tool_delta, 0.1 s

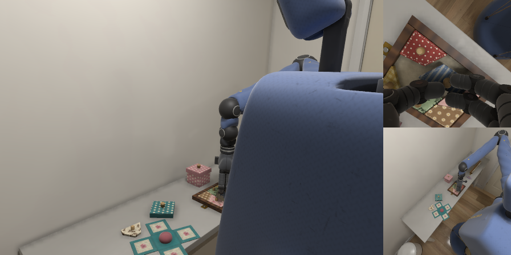R 152 532 1009, -1 100 0, -16 0 -99, 3, tips 0 -15 159, 15 13 161, -15 8 160. Base. Camera 578, 0 24 97, 100 -2 0

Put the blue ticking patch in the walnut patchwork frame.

R506501510500501500497t500501499i500496499m500500500 B500500500
